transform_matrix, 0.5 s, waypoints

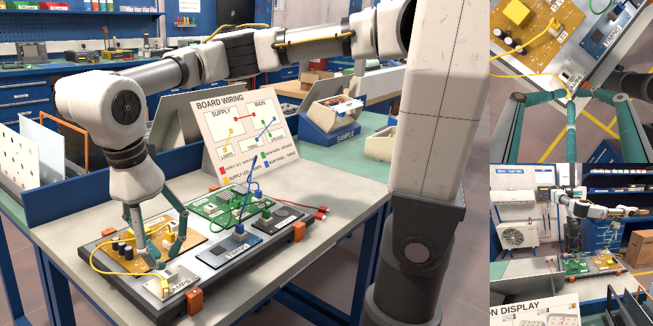R 398 131 975, -7 -22 -97, -99 14 4, 17, tips 0 -15 200, 13 7 199, -13 8 199. Base. Camera 36 580 1377, 39 -84 -37, -90 -43 2
matrix: -0.122 -0.990 -0.074 0.398 -0.965 0.136 -0.223 0.131 0.231 0.044 -0.972 0.975; gripper: 0.017; thumb: 0.000 -0.015 0.200; index: 0.013 0.007 0.199; middle: -0.013 0.008 0.199
base: 0.000 0.000 0.000

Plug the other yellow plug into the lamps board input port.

matrix: -0.738 -0.629 -0.243 0.399 -0.657 0.752 0.052 0.129 0.150 0.199 -0.969 0.975; gripper: 0.018; thumb: 0.000 -0.015 0.199; index: 0.013 0.007 0.200; middle: -0.014 0.008 0.199
